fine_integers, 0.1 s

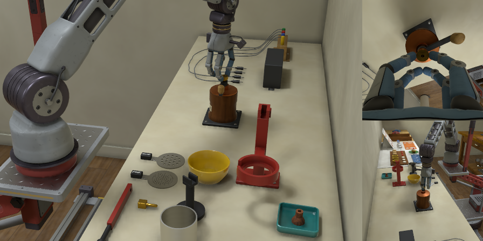R 658 524 986, -1 0 -100, -39 -92 0, 23, tips 18 -19 146, 18 20 146, -18 7 143, -18 -7 143. Camera 855 -997 1619, -19 86 -47, 98 21 0
65783,52364,98633,30780,-6232,-113,2326,1808,-1930,14644,1842,1995,14639,-1842,705,14304,-1842,-738,14310

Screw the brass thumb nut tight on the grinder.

65697,51892,98625,31305,-2379,-110,2867,1808,-2381,14647,1842,2341,14639,-1842,1255,14307,-1842,-1288,14313
